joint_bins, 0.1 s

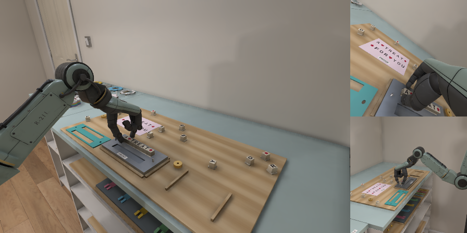R joints -60 4 121 -6 -87 8, 333 427 906, 2 2 -100, 65 76 3, 12, tips 19 34 149, 20 77 150, 8 53 87, -13 48 77. Torso joints 656. Base. Camera 558 -117 1220, -9 91 -40, 100 10 -1

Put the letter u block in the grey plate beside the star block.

128 129 129 128 127 128 27 128 127 128 128 128 128 128 128 128 128 128 128 128 128 128 128
